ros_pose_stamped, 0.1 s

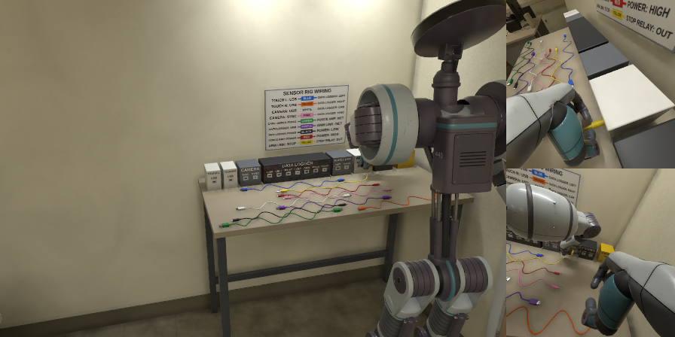R 533 -265 216, 2 26 -97, 100 -7 0, 11, tips 24 36 133, 26 80 135, 8 54 93. L 846 -117 44, 27 -21 -94, 20 -94 26, 9, tips 24 -37 134, 26 -79 136, 9 -55 93. Base. Camera -1092 658 817, 93 -7 -36, -8 -100 -2
right_pose: {position: {x: 0.5331, y: -0.2649, z: 0.2161}, orientation: {x: -0.725, y: -0.676, z: -0.095, w: 0.089}}
right_gripper: {position: 0.0106}
right_thumb: {thumb_x: 0.0243, thumb_y: 0.0361, thumb_z: 0.1331}
right_index: {index_x: 0.0265, index_y: 0.0801, index_z: 0.1352}
right_middle: {middle_x: 0.0084, middle_y: 0.0543, middle_z: 0.0929}
left_pose: {position: {x: 0.8462, y: -0.1171, z: 0.0436}, orientation: {x: 0.978, y: 0.116, z: 0.125, w: 0.120}}
left_gripper: {position: 0.0094}
left_thumb: {thumb_x: 0.0244, thumb_y: -0.0369, thumb_z: 0.1335}
left_index: {index_x: 0.0260, index_y: -0.0789, index_z: 0.1358}
left_middle: {middle_x: 0.0089, middle_y: -0.0547, middle_z: 0.0926}
base: {forward: 0.0000, left: 0.0000, turn_left: 0.000}

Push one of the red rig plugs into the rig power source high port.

right_pose: {position: {x: 0.5330, y: -0.2648, z: 0.2161}, orientation: {x: -0.725, y: -0.676, z: -0.095, w: 0.089}}
right_gripper: {position: 0.0107}
right_thumb: {thumb_x: 0.0243, thumb_y: 0.0360, thumb_z: 0.1332}
right_middle: {middle_x: 0.0084, middle_y: 0.0540, middle_z: 0.0933}
left_pose: {position: {x: 0.8402, y: -0.1141, z: 0.0616}, orientation: {x: 0.979, y: 0.112, z: 0.125, w: 0.120}}
left_gripper: {position: 0.0091}
left_thumb: {thumb_x: 0.0244, thumb_y: -0.0371, thumb_z: 0.1335}
left_index: {index_x: 0.0258, index_y: -0.0787, index_z: 0.1358}
left_middle: {middle_x: 0.0089, middle_y: -0.0547, middle_z: 0.0927}
base: {forward: 0.0002, left: 0.0000, turn_left: 0.000}
